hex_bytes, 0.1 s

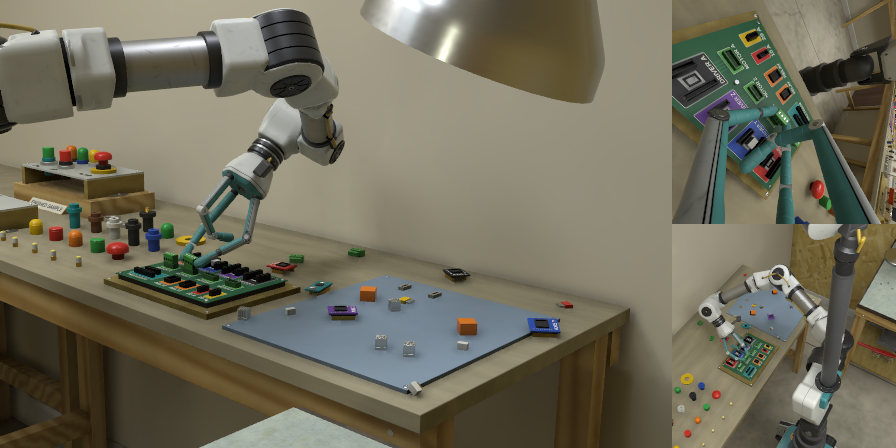R -233 373 1411, -53 70 -48, -85 -40 35, 41, tips 0 -18 199, -38 -22 123, -13 12 199. Base. Camera 418, 0 22 98, 100 -2 0

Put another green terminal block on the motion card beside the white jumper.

80B8087F2800800800D9F800800800800800800800800800800800800
